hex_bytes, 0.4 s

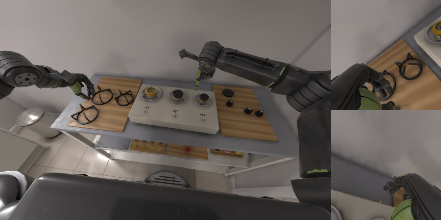R 180 384 470, -1 100 0, 44 1 90, 83, tips 15 -2 125, 24 95 126, 6 96 125, -10 41 64, -21 40 59. L -338 353 342, 0 100 0, -10 0 -100, 13, tips 15 -33 124, 24 -61 125, 6 -61 125, -10 -40 66, -21 -39 59. Base. Camera 548, 0 80 59, 100 0 0

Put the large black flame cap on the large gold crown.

3C8B9B94380080080022C8008008008008008008008008008017F38098077FA80E7FA801802800800800DE5800800800800800800800800800800800800800800800800800800
